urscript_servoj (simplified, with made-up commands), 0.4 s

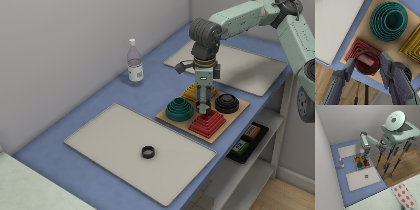R joints 53 106 -67 128 -64 97 52, 551 94 102, 1 1 -100, 48 -88 0, 50. Torso joints 548. Base. Camera 49 944 883, 49 -61 -62, -81 -59 -6
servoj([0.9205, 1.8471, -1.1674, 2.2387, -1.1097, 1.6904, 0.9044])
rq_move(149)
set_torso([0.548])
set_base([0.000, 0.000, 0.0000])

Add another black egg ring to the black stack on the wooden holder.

servoj([1.2277, 1.8088, -1.1175, 2.3233, -1.0860, 1.7185, 0.6873])
rq_move(161)
set_base([0.000, 0.000, -0.0001])
